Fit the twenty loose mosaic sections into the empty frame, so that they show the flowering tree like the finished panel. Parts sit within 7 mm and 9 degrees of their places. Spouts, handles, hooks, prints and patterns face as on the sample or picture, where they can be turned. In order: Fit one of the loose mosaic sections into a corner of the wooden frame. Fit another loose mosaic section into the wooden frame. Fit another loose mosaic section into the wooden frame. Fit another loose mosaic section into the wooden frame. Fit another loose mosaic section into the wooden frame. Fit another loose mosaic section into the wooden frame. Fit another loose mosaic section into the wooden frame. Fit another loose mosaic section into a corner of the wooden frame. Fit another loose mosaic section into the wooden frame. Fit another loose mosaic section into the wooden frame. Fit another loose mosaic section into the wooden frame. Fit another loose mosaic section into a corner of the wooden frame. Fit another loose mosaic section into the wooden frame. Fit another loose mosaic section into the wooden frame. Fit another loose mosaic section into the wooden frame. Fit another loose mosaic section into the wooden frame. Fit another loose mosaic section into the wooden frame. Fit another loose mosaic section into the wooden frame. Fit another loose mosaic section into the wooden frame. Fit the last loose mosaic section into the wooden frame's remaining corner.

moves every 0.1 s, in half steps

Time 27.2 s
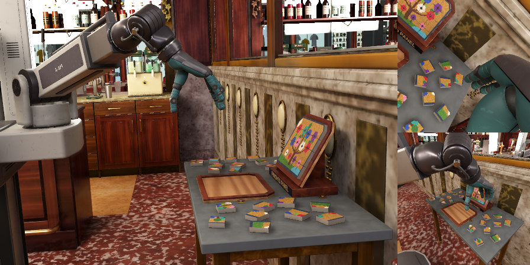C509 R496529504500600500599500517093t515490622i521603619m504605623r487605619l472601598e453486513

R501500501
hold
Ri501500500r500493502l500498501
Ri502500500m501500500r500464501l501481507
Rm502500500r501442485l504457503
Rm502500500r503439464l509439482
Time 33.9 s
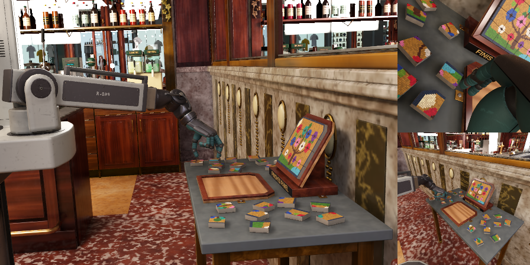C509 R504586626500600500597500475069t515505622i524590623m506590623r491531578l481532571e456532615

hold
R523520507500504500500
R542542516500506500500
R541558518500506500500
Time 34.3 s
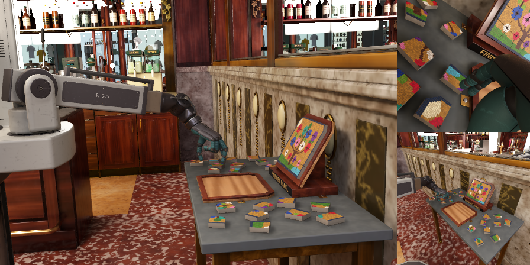C509 R508590628500600500596500472069t515505622i524590623m506590623r491531578l481532571e460536618

R526562510500506500500
R513548504
R506530500
hold
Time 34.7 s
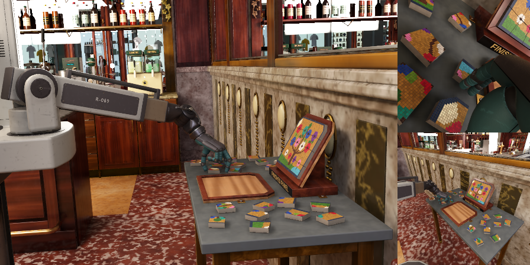C509 R511601629500600500595500470069t515505622i524590623m506590623r491531578l481532571e464545620

R501504499
R501500499
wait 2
R501502499
R501506499
R501506499
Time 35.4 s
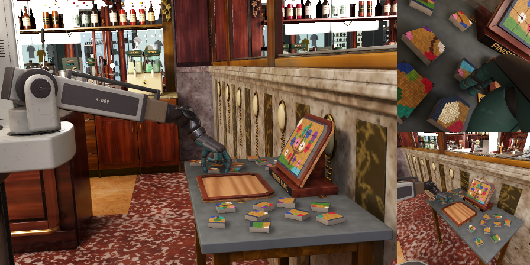C509 R511602629500600500595500470069t515505622i524590623m506589623r491531578l481532571e464546620

R501506499
R501508499
R501500499
hold
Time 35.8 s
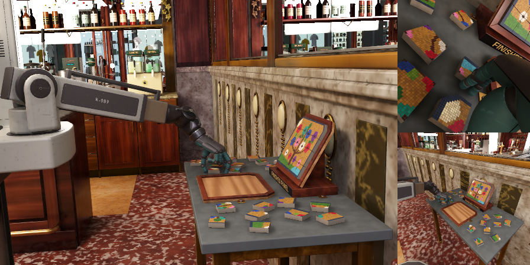C509 R511602629500600500595500470069t515506622i524590623m506589623r491531578l481532571e464546620

hold
hold
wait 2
R501496499t500502500i500499500m500498500
R501492499501498501500t500505500i500496500m500495500
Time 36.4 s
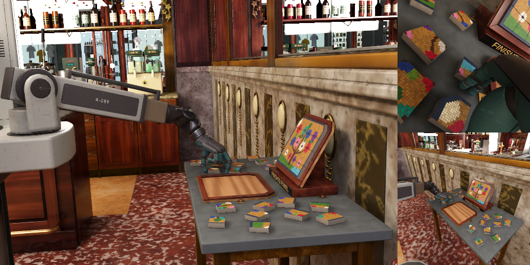C509 R511602629500600500595500470069t515505622i524590623m506589623r491531578l481532571e464546620

Ri500495500
R501498499500500500500t500504500i500494500m500495500
Ri500494500m500495500
Rt500502500i500494500m500495500
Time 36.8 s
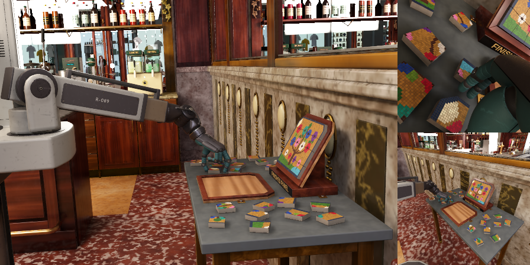C509 R511601629500600500596500470057t515511622i524583623m506583623r491531578l481532571e464545620

Rt500502500i500494500m500495500
Rt500503500i500494500m500495500
Rt500504500i500495500m500495500
Rt500504500i500495500m500495500
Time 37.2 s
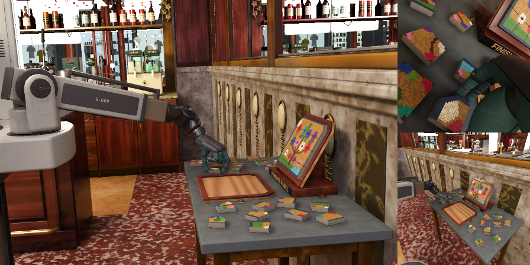C509 R511601629500600500596500470047t515514622i524576623m506577623r491531578l481532571e464545620

Rt500504500i500496500m500495500
Rt500504500i500496500m500495500
Rt499500500i500501500m500499500
Rt500507499i500497500m500497499r500500499l501500499
Rt501515497i499494499m500494498r500499496l502500497
Rt501520496i499491499m500491497l502499496
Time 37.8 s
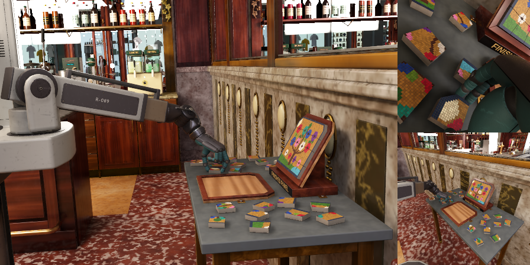C509 R511601629500600500596500470041t515516622i524573623m506573623r492531577l482532570e464545620

Rt501518496m500491497r500499496l502499496
Rt501520495i499489498m500489497r500499496l502499496
R503496497r500499496l502499496
R503478497r500499496l501500496
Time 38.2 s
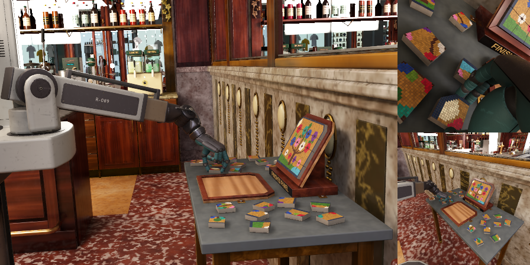C509 R511601629500600500596500470040t515517622i524572623m506572623r492530573l483530565e464545620

R505458494500498500500r500499496l501500496
R517444469500490500500
R531440439501482499500r500499496l501500497
R545460409500474497500
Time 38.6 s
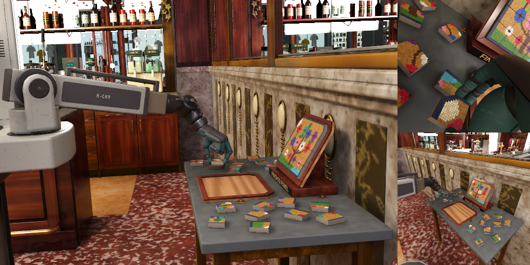C509 R515590623500600500597500477040t515517622i524572623m506572623r492528569l483530560e466536613

R555484391500468497500r500500496
R555500391500468497500l500501499
R549506404498472496500
R537506426498478496500
